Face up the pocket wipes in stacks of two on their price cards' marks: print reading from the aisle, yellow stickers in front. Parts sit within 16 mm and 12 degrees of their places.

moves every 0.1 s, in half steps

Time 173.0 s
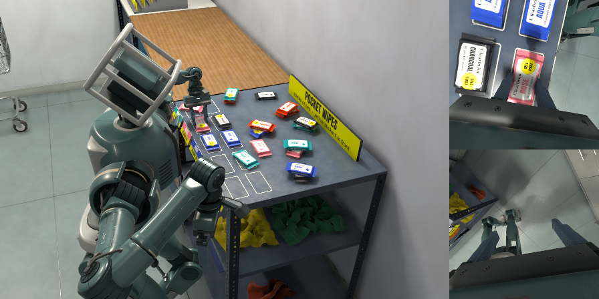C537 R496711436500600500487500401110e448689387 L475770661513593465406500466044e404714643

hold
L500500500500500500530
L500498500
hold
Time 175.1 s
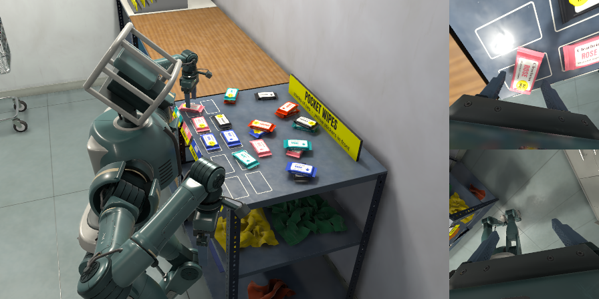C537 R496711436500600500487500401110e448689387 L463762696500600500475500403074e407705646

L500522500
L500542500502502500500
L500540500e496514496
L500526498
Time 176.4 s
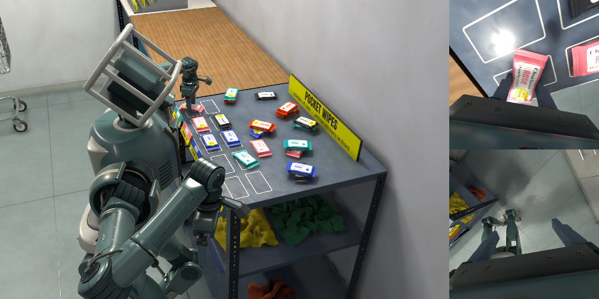C537 R496711436500600500487500401110e448689387 L463770696500600501474501403044e407707646

L500494500500498500500
L502480494498486500497
L505462484498470500500
L512444467498444500500e488494493
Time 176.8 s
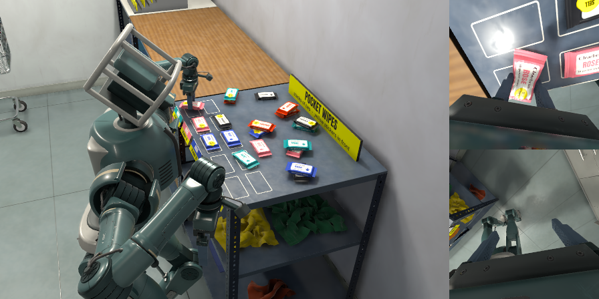C537 R496711436500600500487500401110e448689387 L463764693500600500491500400042e406706646

L517436455498422500500e488496493
L519454449498410500500e488498493
L519480447498406500500e488500493
L519494449498406500503e492504495
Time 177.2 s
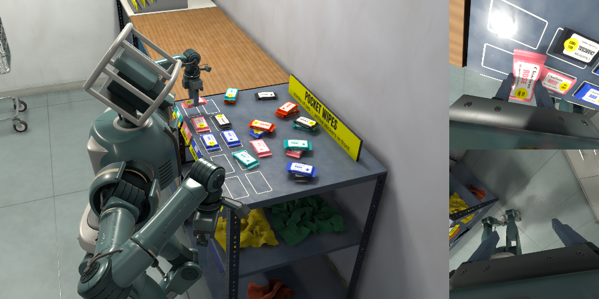C537 R496711436500600500487500401110e448689387 L467756682500600500555500416042e403706644

L519498449498404500500e492502495
L519500447498404500500e492500495
L519500447498404502497e494502496
L519500449498404502500e500506500
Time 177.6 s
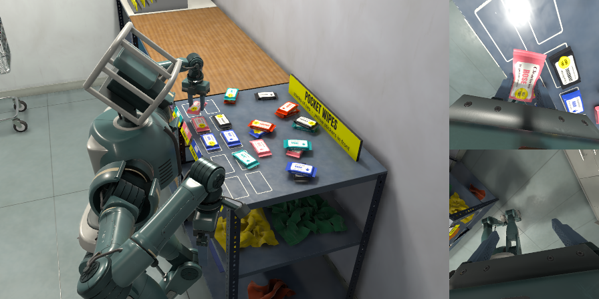C537 R496711436500600500487500401110e448689387 L471756672500600500593500464042e402706643

L519500449498406500500e500502500
L517500453498416500500
L514502461498428500500e504500502
L509504477498454500500e504502502
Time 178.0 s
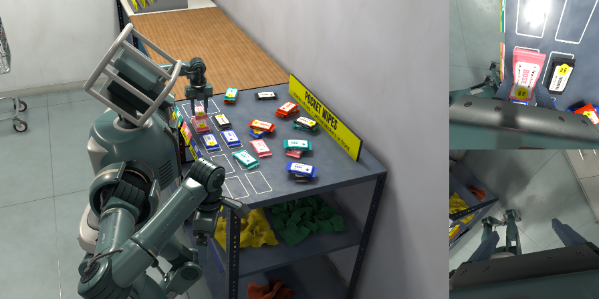C537 R496711436500600500487500401110e448689387 L475756662501600500595499530042e402706643

L503506492498480500500e500504500
L502504498
hold
hold
hold
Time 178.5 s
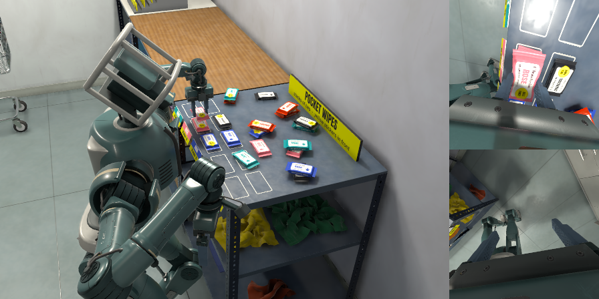C537 R496711436500600500487500401110e448689387 L475757661501600499594500534042e402707643

L500524498502502502500
L500548498502504502500
L500544500
L500528500500502500500
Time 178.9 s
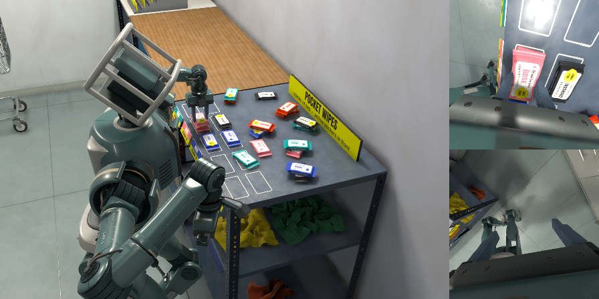C537 R496711436500600500487500401110e448689387 L475764661500600500595500533042e403707643

L500512500
L500504500
hold
hold
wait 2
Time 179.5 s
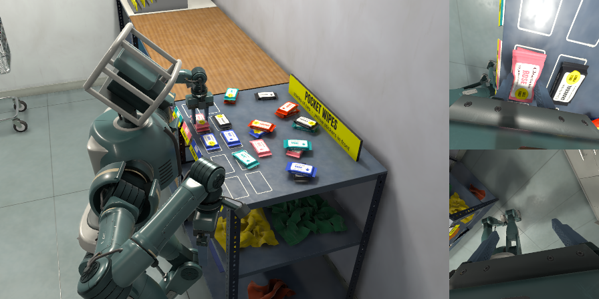C537 R496711436500600500487500401110e448689387 L475766661500600500595500532042e403707643

L500498500500500500531
hold
L500498500
L500494500e502508500
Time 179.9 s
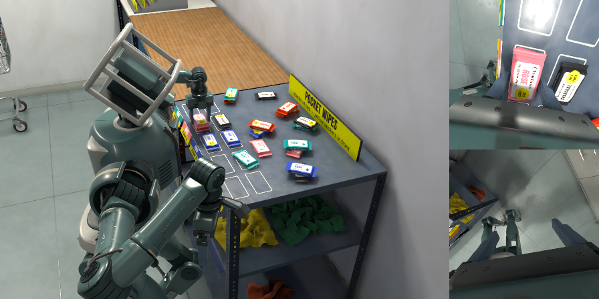C537 R496711436500600500487500401110e448689387 L475765661500600500595500532066e403707643

L500480500
L504468502
L520466507500498500500
L541474511
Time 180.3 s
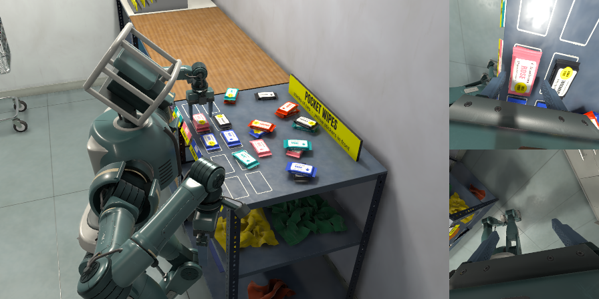C537 R496711436500600500487500401110e448689387 L477760661500600500594500533073e404707644

L567486520500496500500
L584498525500494500500e579496537
L582508523500494500500e578502531
L569514520
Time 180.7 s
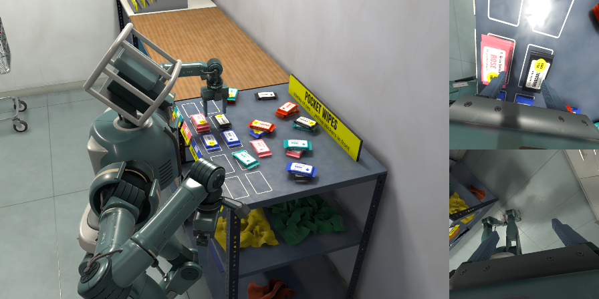C537 R496711436500600500487500401110e448689387 L491758665500600500593500536073e420706651

L543516513502496500500
L516514505
L502508502
hold
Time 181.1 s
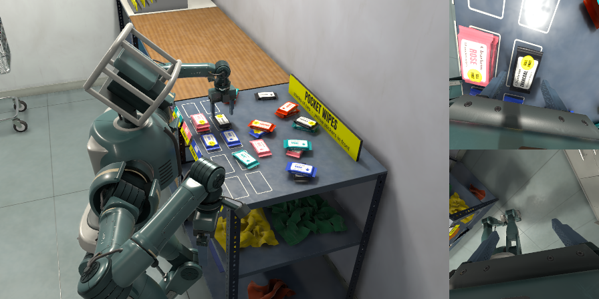C537 R496711436500600500487500401110e448689387 L499761668499600500593500538073e425705653

hold
hold
L498522500
L498544502498502498500
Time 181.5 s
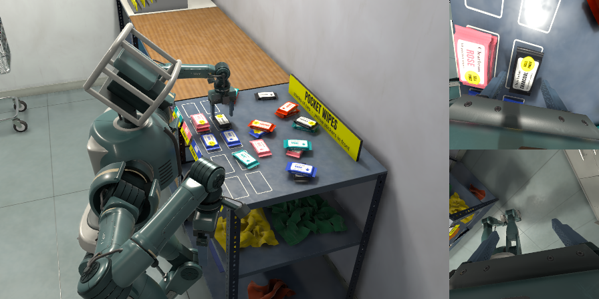C537 R496711436500600500487500401110e448689387 L498765668500600500593500538073e425705653

L498544502
L500528500
L500512500
L500504500
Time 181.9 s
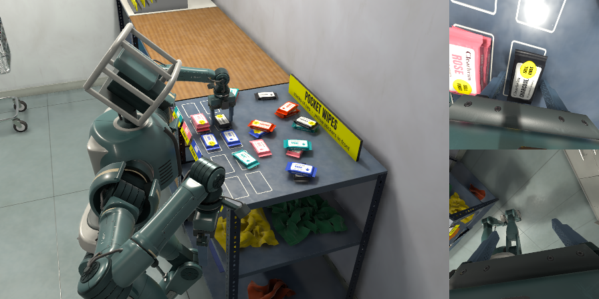C537 R496711436500600500487500401110e448689387 L498770668500600499593500537073e426705653

hold
hold
L500498500500500500470
hold
L500498500
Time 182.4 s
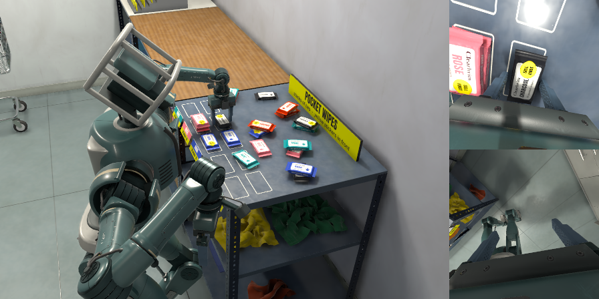C537 R496711436500600500487500401110e448689387 L498770668500600499593500537062e426705653

L500496500
hold
L502494498
L502480494500504500500
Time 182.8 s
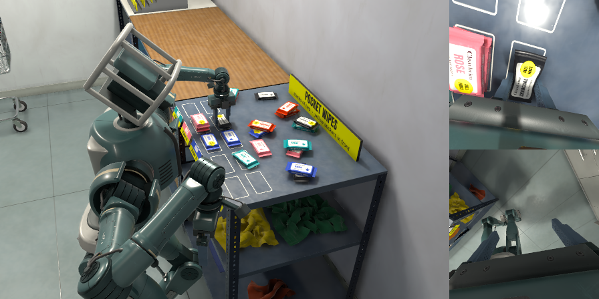C537 R496711436500600500487500401110e448689387 L498769668500600499593500537043e426705653

L503466484500512500500
L505460456500538502500e500504500
L509462425500564502500e500506500
L514476403500582500500e506504502
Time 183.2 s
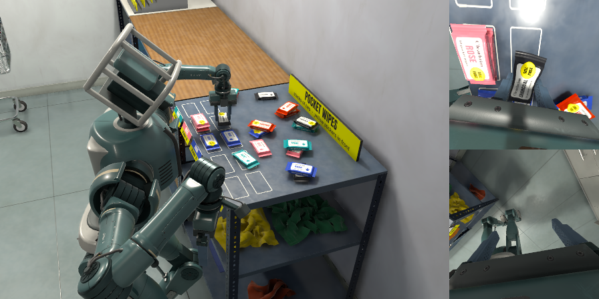C537 R496711436500600500487500401110e448689387 L499762661500600500599500517043e425705653

L515492391500592500500
L515500385500596500500
L515500385498596500500
L517500387498596500500
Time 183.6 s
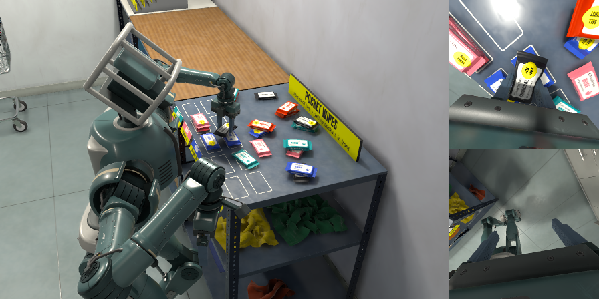C537 R496711436500600500487500401110e448689387 L503760634499600500582501443043e431704654

L515500387498596500500
L515500387500596500500
L515500387500594498500
L515500387498594500500
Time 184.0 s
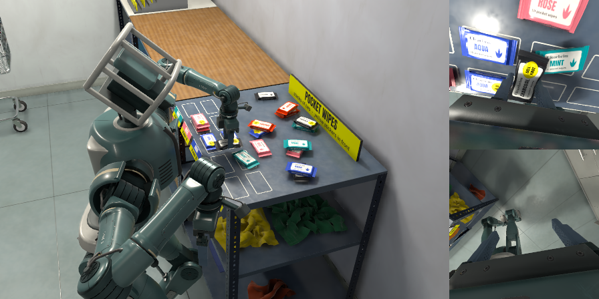C537 R496711436500600500487500401110e448689387 L506760609500600501523501403043e448703655

L515500387498596500500
Re500502500 L515500389498596500500e617492474
L515500389498594500500e620488462
L515498389500594500500e623488448
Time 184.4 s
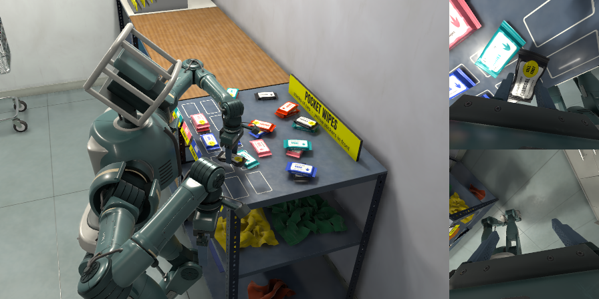C537 R496711436500600500487500401110e448689387 L510761585499600501452500412043e473701650

L515500389498594500500e616492438
L514502399498584500500
L511502417498570498500
L507504449498542498500
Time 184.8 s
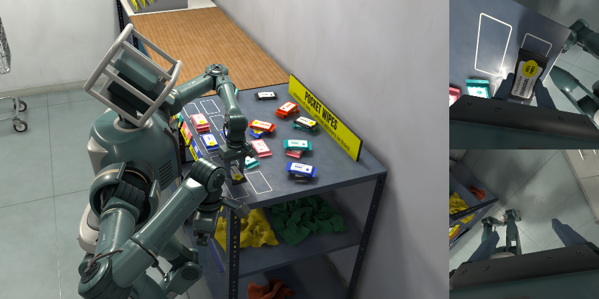C537 R496711436500600500487500401110e448689387 L513761563500600501409500458043e496700636

L505506480498516500500
hold
L500500500500502500500
hold
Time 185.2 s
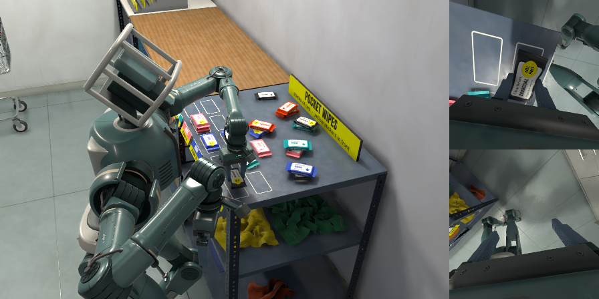C537 R496711436500600500487500401110e448689387 L513762560499600500406500465043e498700633

hold
L500522498500494498500
L502544498500492498500
L502542500
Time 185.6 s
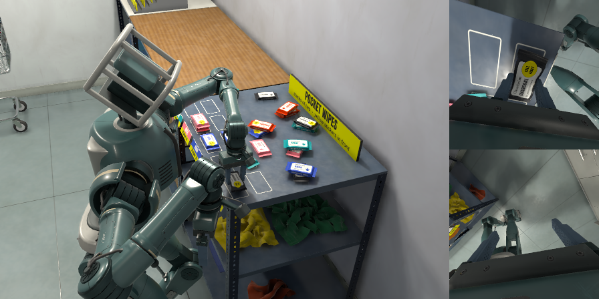C537 R496711436500600500487500401110e448689387 L513766560500600500407500463043e499703633

L502526500498498500500
L500512500
hold
hold
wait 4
